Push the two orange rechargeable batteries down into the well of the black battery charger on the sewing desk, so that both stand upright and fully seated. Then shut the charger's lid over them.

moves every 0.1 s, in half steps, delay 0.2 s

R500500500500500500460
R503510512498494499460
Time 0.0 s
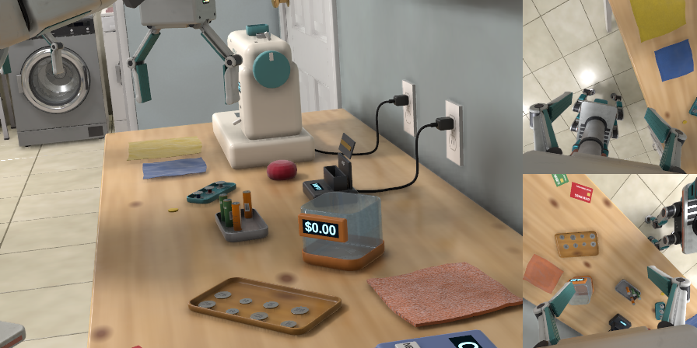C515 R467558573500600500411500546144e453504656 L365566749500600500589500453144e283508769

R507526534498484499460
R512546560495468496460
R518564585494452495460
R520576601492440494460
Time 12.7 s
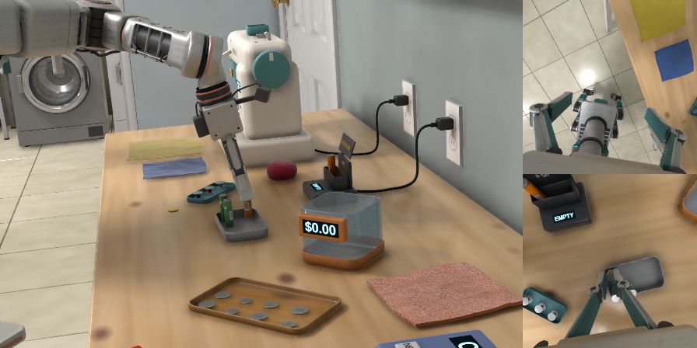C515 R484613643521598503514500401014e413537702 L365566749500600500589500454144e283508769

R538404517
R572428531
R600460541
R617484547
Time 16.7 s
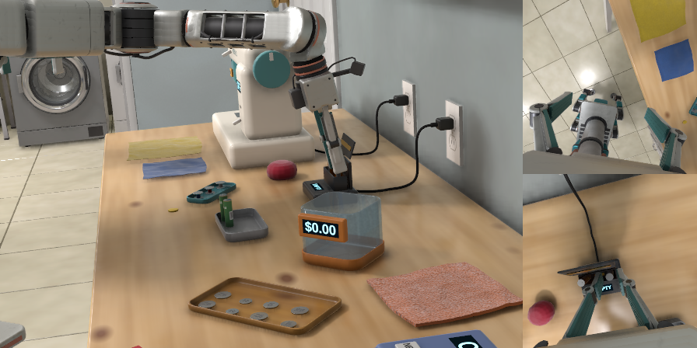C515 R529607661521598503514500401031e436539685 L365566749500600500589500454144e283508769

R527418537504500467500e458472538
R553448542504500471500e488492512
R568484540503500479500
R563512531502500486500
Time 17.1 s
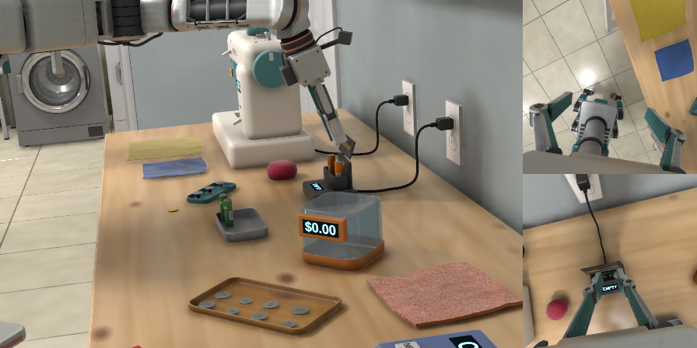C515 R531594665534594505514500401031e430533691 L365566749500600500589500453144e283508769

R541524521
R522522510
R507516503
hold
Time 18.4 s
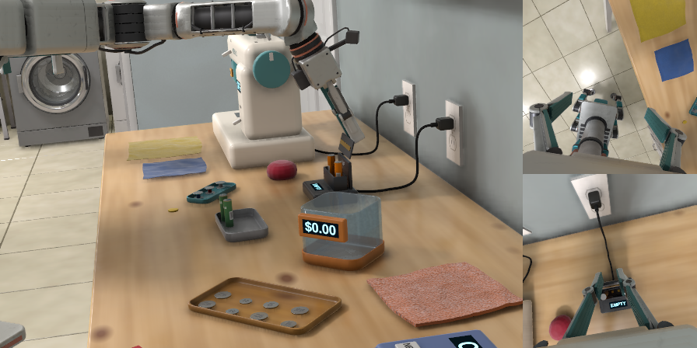C515 R538596670542591506514500401031e430537691 L365566749500600500589500453144e283508769

R455524493
R464530492
R474532495
R484532497
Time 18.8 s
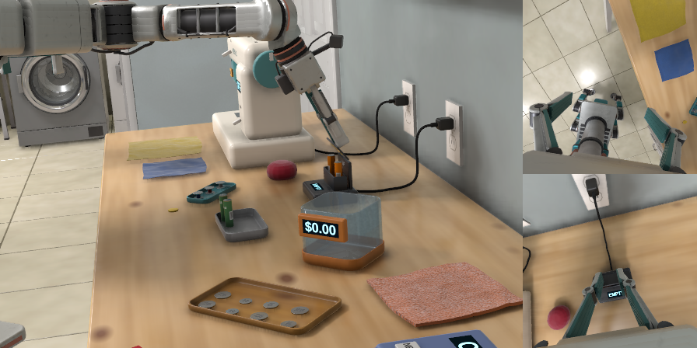C515 R530598669542590506514500401031e425537695 L365566749500600500589500454144e283508769

R489530499
R494526499
R496524500
hold
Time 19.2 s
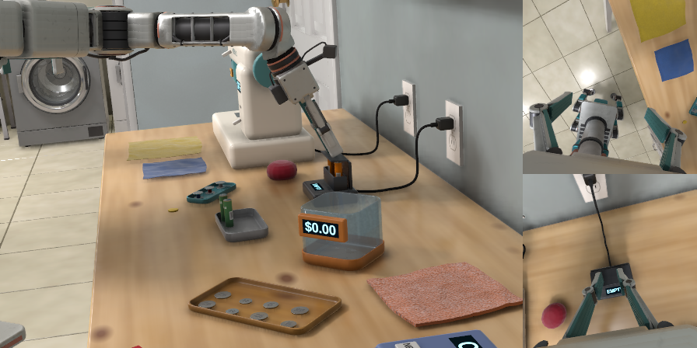C515 R528602668543590506514500401031e422540696 L365566749500600500589500453144e283508769

hold
hold
R496496498
R492472498500500504540
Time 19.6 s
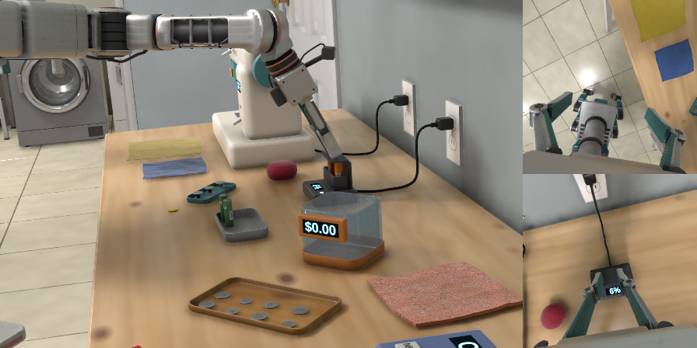C515 R527602668543590506514500401031e422541697 L365566749500600500589500454144e283508769

R476440495499500506540
R457412493498500508540
R433406489499500513529e472414522
R417416488497500516500
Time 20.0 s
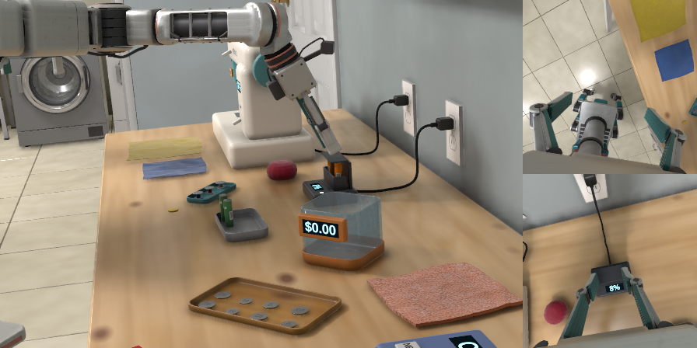C515 R525598668541591506514500401064e421539697 L365566749500600500589500454144e283508769

R420434488496500518500
R430448490497500516500
R450464490
R468478494
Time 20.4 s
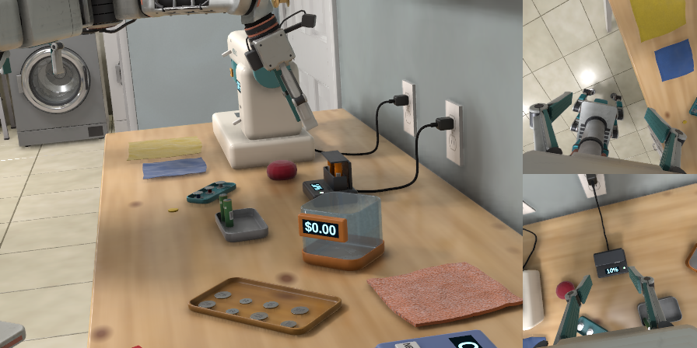C515 R514585666535594505514500401080e416526701 L365566749500600500589500453144e283508769

R482490496
hold
R496498498499500502500
hold
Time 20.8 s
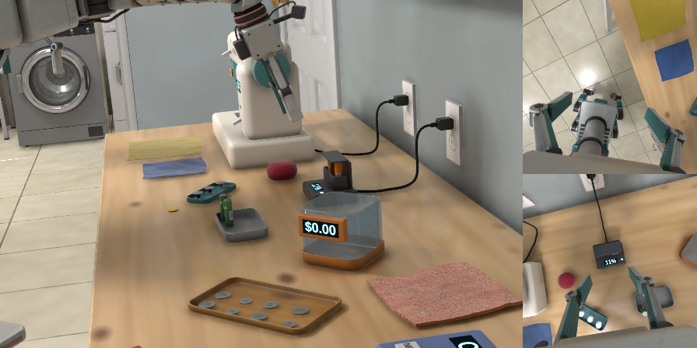C515 R508581665531595505514500401080e413521702 L365566749500600500589500454144e283508769

hold
hold
hold
hold
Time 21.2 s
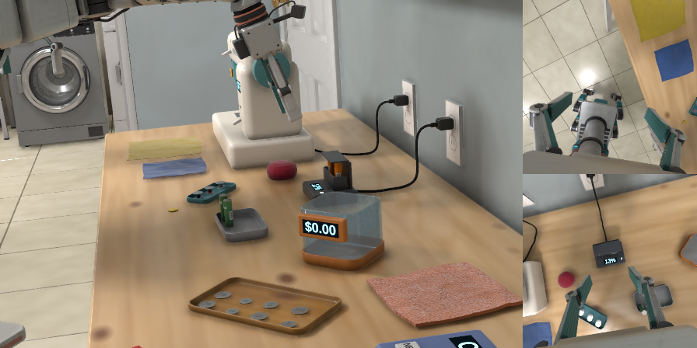C515 R508581665531595504514500401080e413521702 L365566749500600500589500454144e283508769

hold
hold
hold
hold
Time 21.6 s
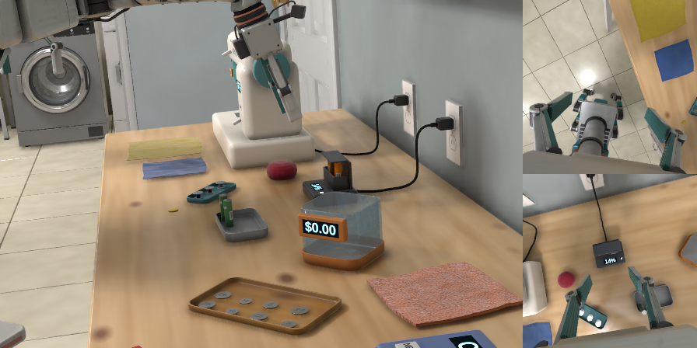C515 R508581665531595504514500401080e413521702 L365566749500600500589500454144e283508769

hold
hold
hold
hold
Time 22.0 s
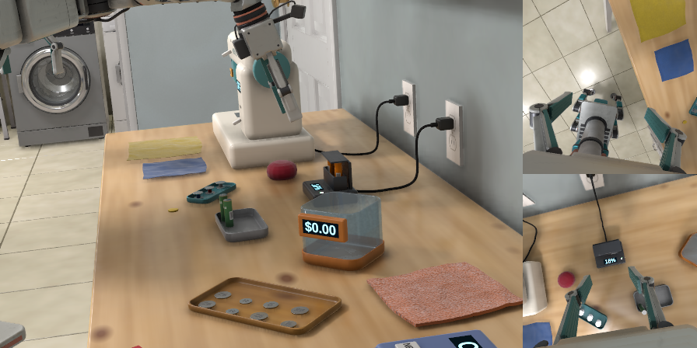C515 R508581665531595504514500401080e414521702 L365566749500600500589500454144e283508769

hold
hold
hold
hold
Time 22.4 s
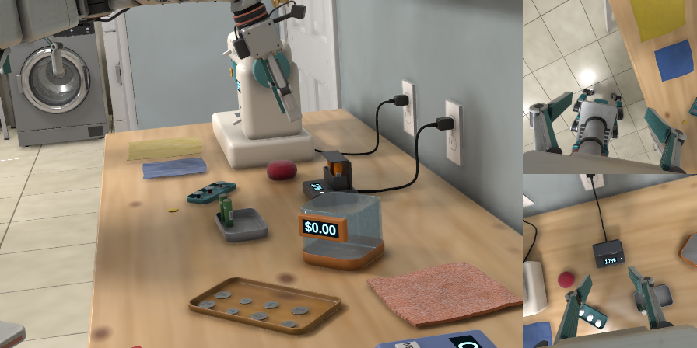C515 R508581665531595504514500401080e414521702 L365566749500600500589500454144e283508769

done
